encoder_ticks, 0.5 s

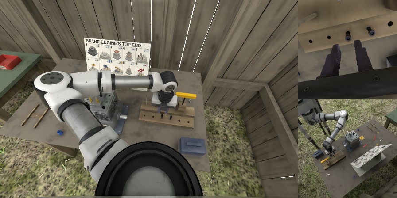R joints -53 93 103 131 96 79 111, 591 -72 104, 0 0 -100, -16 -99 0, 26. Torso joints 661. Base. Head 0 54. Camera 243 0 693, 59 0 -81, 0 -100 0
1448,3105,3216,3536,3143,2943,3312,26,661,0,0,2048,2048,2663

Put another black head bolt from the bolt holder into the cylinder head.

1456,3091,3241,3529,3168,2931,3304,26,661,0,0,2048,2048,2663
